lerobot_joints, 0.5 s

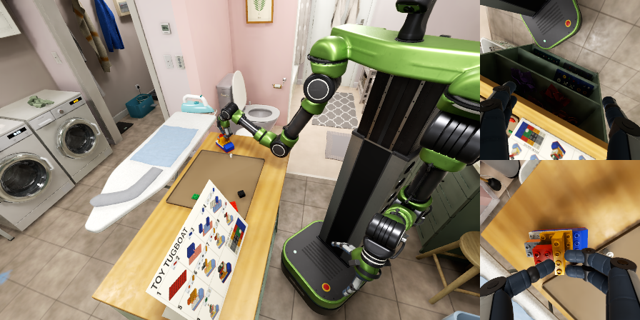R joints 65 17 101 -15 -74 -163, 285 -736 98, -1 -11 -99, -11 99 -11, 12, tips 0 -15 128, 12 14 130, -12 14 130. L joints 6 -16 142 -9 -101 -128, 360 211 105, 4 -40 -92, 56 77 -31, 126, tips 0 75 145, 12 -74 147, -12 -74 147. Torso joints 641. Base. Camera 787 325 880, -37 -66 -65, -84 54 -6
{"right_j1.pos": 64.8, "right_j2.pos": 16.7, "right_j3.pos": 101.4, "right_j4.pos": -15.0, "right_j5.pos": -74.1, "right_j6.pos": -163.0, "right_grip.pos": 10, "right_thumb_x.pos": 0.0, "right_thumb_y.pos": -15.1, "right_thumb_z.pos": 128.1, "right_index_x.pos": 11.5, "right_index_y.pos": 14.2, "right_index_z.pos": 130.4, "right_middle_x.pos": -11.5, "right_middle_y.pos": 14.2, "right_middle_z.pos": 130.1, "left_j1.pos": 6.2, "left_j2.pos": -16.2, "left_j3.pos": 141.9, "left_j4.pos": -8.6, "left_j5.pos": -101.1, "left_j6.pos": -128.3, "left_grip.pos": 100, "left_thumb_x.pos": 0.0, "left_thumb_y.pos": 75.2, "left_thumb_z.pos": 145.4, "left_index_x.pos": 11.5, "left_index_y.pos": -74.1, "left_index_z.pos": 146.5, "left_middle_x.pos": -11.5, "left_middle_y.pos": -74.1, "left_middle_z.pos": 146.5, "t1.pos": 641.3, "forward.pos": 0.0, "left.pos": 0.0, "turn_left.pos": 0.0}

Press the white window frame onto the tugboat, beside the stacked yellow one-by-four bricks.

{"right_j1.pos": 53.3, "right_j2.pos": 19.5, "right_j3.pos": 97.7, "right_j4.pos": -42.5, "right_j5.pos": -94.2, "right_j6.pos": -123.6, "right_grip.pos": 21, "right_thumb_x.pos": 0.0, "right_thumb_y.pos": -22.0, "right_thumb_z.pos": 129.3, "right_index_x.pos": 11.5, "right_index_y.pos": 21.4, "right_index_z.pos": 131.0, "right_middle_x.pos": -11.5, "right_middle_y.pos": 21.0, "right_middle_z.pos": 130.6, "left_j1.pos": 6.2, "left_j2.pos": -16.2, "left_j3.pos": 141.9, "left_j4.pos": -8.6, "left_j5.pos": -101.0, "left_j6.pos": -128.3, "left_grip.pos": 100, "left_thumb_x.pos": 0.0, "left_thumb_y.pos": 75.2, "left_thumb_z.pos": 145.4, "left_index_x.pos": 11.5, "left_index_y.pos": -74.1, "left_index_z.pos": 146.5, "left_middle_x.pos": -11.5, "left_middle_y.pos": -74.1, "left_middle_z.pos": 146.5, "t1.pos": 641.4, "forward.pos": 0.0, "left.pos": 0.0, "turn_left.pos": 0.0}
